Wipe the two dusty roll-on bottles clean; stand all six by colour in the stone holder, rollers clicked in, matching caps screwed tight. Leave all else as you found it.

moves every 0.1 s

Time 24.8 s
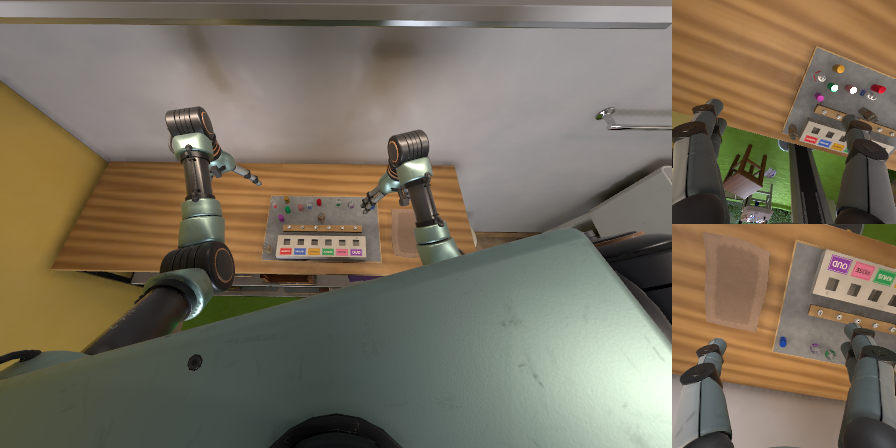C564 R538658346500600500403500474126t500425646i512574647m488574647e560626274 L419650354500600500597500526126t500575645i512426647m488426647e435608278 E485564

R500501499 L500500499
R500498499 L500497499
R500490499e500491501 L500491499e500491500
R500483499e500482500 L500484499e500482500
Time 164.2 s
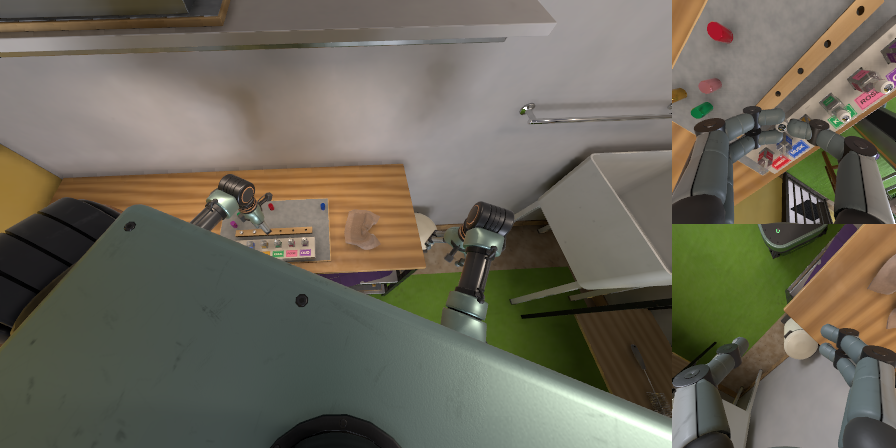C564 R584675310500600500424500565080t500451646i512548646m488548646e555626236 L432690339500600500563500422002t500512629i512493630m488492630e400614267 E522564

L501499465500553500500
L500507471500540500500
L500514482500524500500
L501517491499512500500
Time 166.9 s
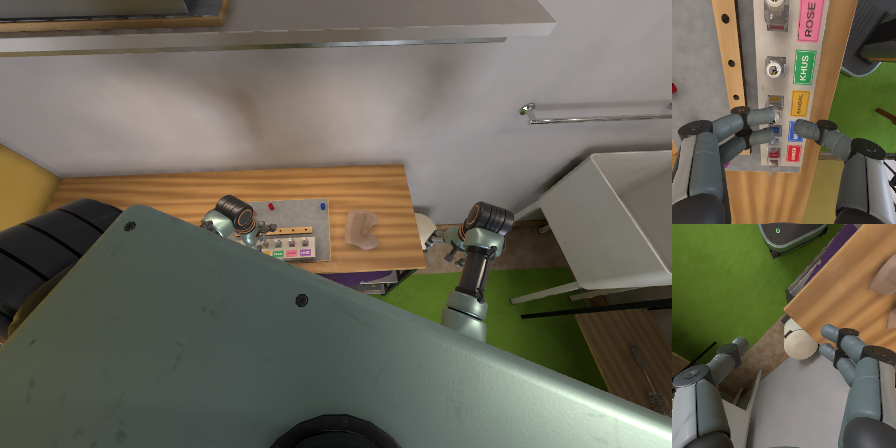C564 R584675310500600500424500565080t500451646i512548646m488548646e555626236 L432693323500600500506500400019t500519629i512483630m488483630e397612257 E522564

L501505495
L500507499
L499509500
L499510499m500500501
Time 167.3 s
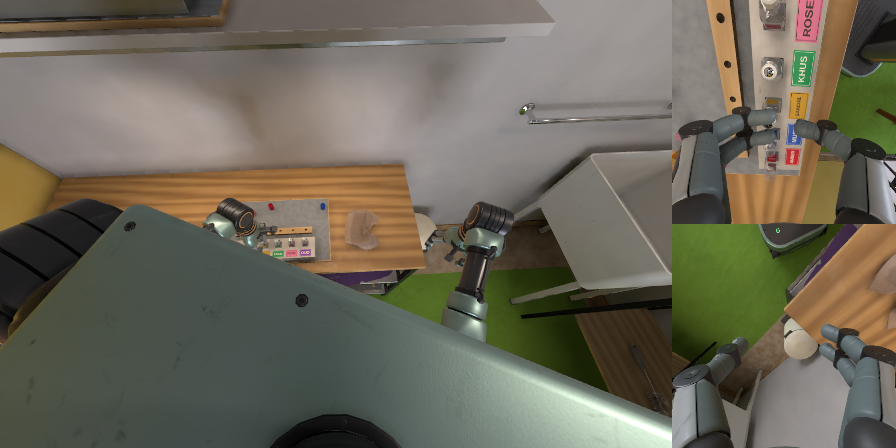C564 R584675310500600500424500565080t500451646i512548646m488548646e555626236 L432695324500600500506500400017t500519629i512484628m488485628e397612256 E522564

L499513498i500499502
L498516498m500498504
L498517497499500500500i500497505m500496506
L498517496i500495506m500494507
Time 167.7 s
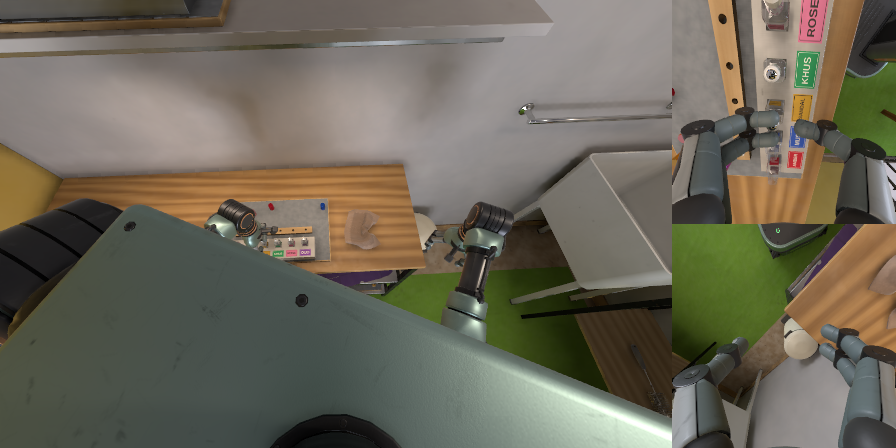C564 R584675310500600500424499565080t500451646i512548646m488548646e554626237 L432696325500600503505503400014t500519629i512488625m488488625e398613256 E522564

Li500493508m500492509
L497516495i500491509m500491510
Li500490510m500489511
Li500489511m500488512
Li500488512m500487513
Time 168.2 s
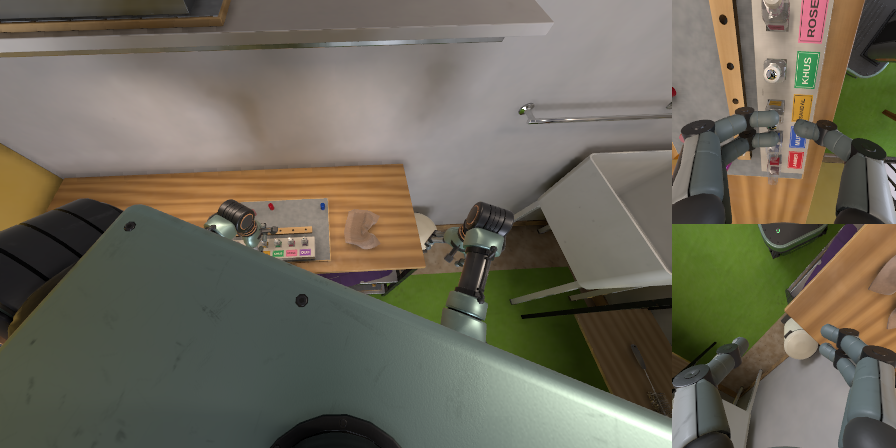C564 R584675310500600500424499565080t500451646i512548646m488548646e554626237 L432696325500600503505503400014t500518629i512487626m488488625e398613256 E522564

L497514495i500487512m500486513
L497505496i500486512m500485513
L496493498496497500500m500485513
L493484505497485500500i500488508m500486510
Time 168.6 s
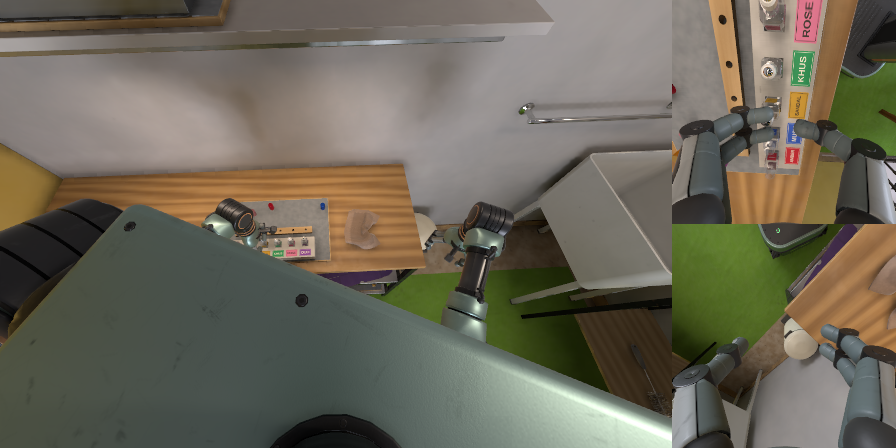C564 R584675310500600500424499565080t500451646i512548646m488548646e555626237 L432693324500600501506501400022t500518629i512479635m488480635e396611256 E522564

L490480513498470500500i500493503m500491504
L488484518499457500500t500500501i500505496m500505495
L487494520500451500500i500509493m500510492
L486500522500448500500i500509493m500510492
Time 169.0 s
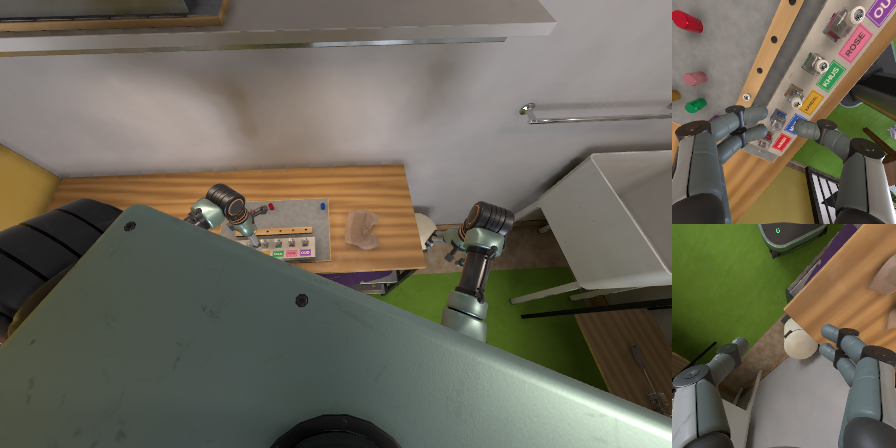C564 R584675310500600500424500565080t500451646i512548646m488548646e555626236 L427687330500600500559500419024t500519630i512478635m488477635e390606264 E522564

L485501523500446500500
L485502523500447500500
L486507521500448500500i500501499
L489522515500461500500
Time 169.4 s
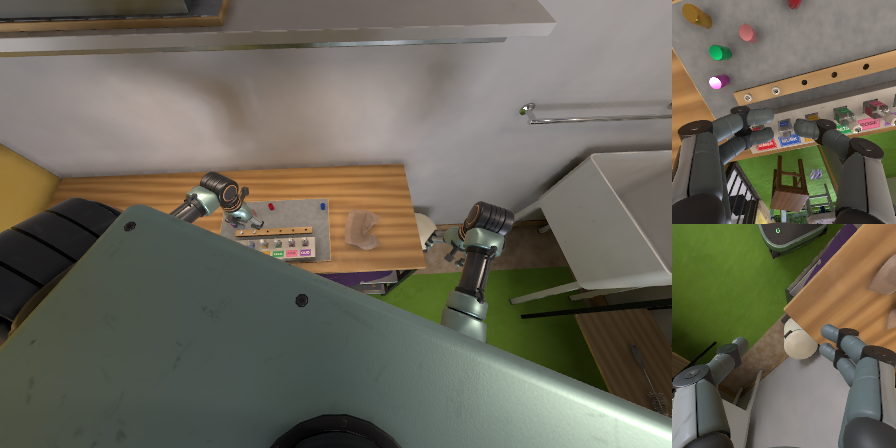C564 R584675310500600500424500565080t500451646i512548646m488548646e555626236 L421688340500600500599500485019t500518630i512482631m488482631e391606271 E522564

L494535508501478500500
L498536503501489501500
L500529500
L501516499
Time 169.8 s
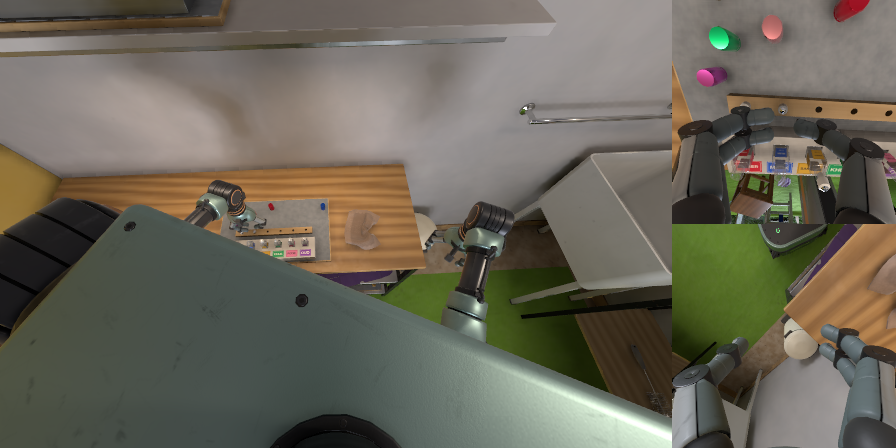C564 R584675310500600500424500565080t500451646i512548646m488548646e555626236 L419702342500600500600500506019t500518630i512483631m488482631e400614271 E522564

L500505499
hold
hold
hold
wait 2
